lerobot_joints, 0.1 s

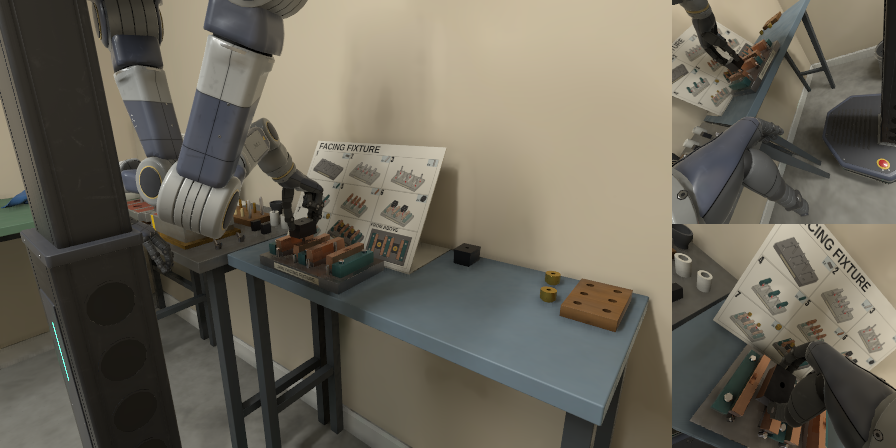R joints 60 -23 -101 93 -47 -69 42, 353 73 923, 0 -2 -100, 100 1 0, 48, tips 15 14 124, 24 77 125, 7 77 126, -10 42 56, -22 42 51. L joints 78 -13 30 93 24 -115 -151, 53 322 837, 0 0 -100, -70 71 0, 96, tips 15 12 123, 21 -106 124, 4 -106 125, -13 -107 122, -28 -104 102. Torso joints 735. Base. Camera -251 -640 1203, 68 67 -30, 69 -72 -4
{"right_j1.pos": 59.7, "right_j2.pos": -22.9, "right_j3.pos": -101.0, "right_j4.pos": 92.6, "right_j5.pos": -47.2, "right_j6.pos": -68.7, "right_j7.pos": 41.9, "right_grip.pos": 50, "right_thumb_x.pos": 15.3, "right_thumb_y.pos": 14.3, "right_thumb_z.pos": 124.3, "right_index_x.pos": 23.8, "right_index_y.pos": 77.4, "right_index_z.pos": 125.3, "right_middle_x.pos": 6.8, "right_middle_y.pos": 77.4, "right_middle_z.pos": 125.5, "right_ring_x.pos": -10.1, "right_ring_y.pos": 42.4, "right_ring_z.pos": 56.1, "right_little_x.pos": -21.8, "right_little_y.pos": 41.6, "right_little_z.pos": 50.6, "left_j1.pos": 78.1, "left_j2.pos": -12.7, "left_j3.pos": 29.5, "left_j4.pos": 92.9, "left_j5.pos": 23.7, "left_j6.pos": -114.9, "left_j7.pos": -150.8, "left_grip.pos": 100, "left_thumb_x.pos": 15.1, "left_thumb_y.pos": 12.0, "left_thumb_z.pos": 123.1, "left_index_x.pos": 21.1, "left_index_y.pos": -105.7, "left_index_z.pos": 124.2, "left_middle_x.pos": 4.0, "left_middle_y.pos": -106.2, "left_middle_z.pos": 125.3, "left_ring_x.pos": -12.5, "left_ring_y.pos": -106.9, "left_ring_z.pos": 121.5, "left_little_x.pos": -28.1, "left_little_y.pos": -104.4, "left_little_z.pos": 102.2, "t1.pos": 735.5, "forward.pos": 0.0, "left.pos": 0.0, "turn_left.pos": 0.0}

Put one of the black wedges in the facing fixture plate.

{"right_j1.pos": 59.5, "right_j2.pos": -22.7, "right_j3.pos": -100.7, "right_j4.pos": 92.1, "right_j5.pos": -47.1, "right_j6.pos": -68.2, "right_j7.pos": 42.2, "right_grip.pos": 35, "right_thumb_x.pos": 17.1, "right_thumb_y.pos": 43.4, "right_thumb_z.pos": 117.4, "right_index_x.pos": 22.5, "right_index_y.pos": 62.7, "right_index_z.pos": 122.6, "right_middle_x.pos": 6.1, "right_middle_y.pos": 61.5, "right_middle_z.pos": 120.6, "right_ring_x.pos": -10.3, "right_ring_y.pos": 42.6, "right_ring_z.pos": 55.8, "right_little_x.pos": -21.3, "right_little_y.pos": 41.1, "right_little_z.pos": 51.4, "left_j1.pos": 78.1, "left_j2.pos": -12.7, "left_j3.pos": 29.6, "left_j4.pos": 92.9, "left_j5.pos": 23.7, "left_j6.pos": -114.8, "left_j7.pos": -150.9, "left_grip.pos": 100, "left_thumb_x.pos": 15.1, "left_thumb_y.pos": 12.0, "left_thumb_z.pos": 123.1, "left_index_x.pos": 21.1, "left_index_y.pos": -105.7, "left_index_z.pos": 124.2, "left_middle_x.pos": 4.0, "left_middle_y.pos": -106.2, "left_middle_z.pos": 125.3, "left_ring_x.pos": -12.5, "left_ring_y.pos": -106.9, "left_ring_z.pos": 121.5, "left_little_x.pos": -28.1, "left_little_y.pos": -104.4, "left_little_z.pos": 102.2, "t1.pos": 735.6, "forward.pos": 0.0, "left.pos": 0.0, "turn_left.pos": 0.0}
